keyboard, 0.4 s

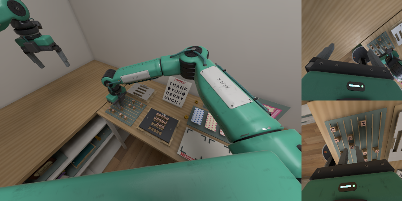R -191 512 396, 1 100 -1, 50 0 87, 25. L -477 264 458, 0 100 0, 99 0 12, 110. Camera 562, 0 76 65, 100 0 0

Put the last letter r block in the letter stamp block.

R> a1 f21 w1
